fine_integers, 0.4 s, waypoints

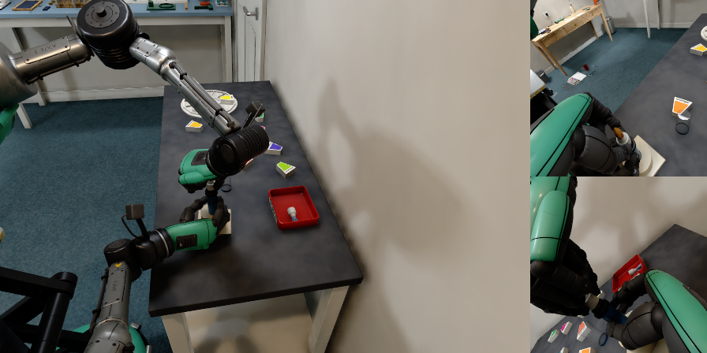R 480 163 880, 33 93 -14, 94 -34 -5, 16, tips 15 30 124, 23 60 126, 5 62 126, -10 43 55, -22 42 51. L 478 170 931, 12 28 -95, 88 -48 -3, 6, tips 16 -31 124, 17 -58 125, 6 -45 62, -10 -42 56, -22 -41 51. Camera 485 -375 1409, 16 75 -65, 98 -17 4
48041,16308,87952,-15931,-10615,-13381,1588,1456,3021,12436,2308,6041,12567,529,6176,12578,-1027,4270,5540,-2222,4220,5063,47844,16951,93072,-25275,-14848,-3733,574,1628,-3076,12396,1651,-5810,12536,624,-4488,6234,-1040,-4227,5634,-2162,-4146,5112

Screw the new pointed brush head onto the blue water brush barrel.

47978,16302,87834,-15943,-10634,-13356,110,1674,5707,11438,2039,4213,11839,504,5284,12168,-1061,4213,5571,-2160,4170,5112,47839,16979,93194,-23874,-16863,-3441,621,1597,-2984,12395,1682,-5879,12574,622,-4489,6223,-1062,-4251,5598,-2078,-4069,5190
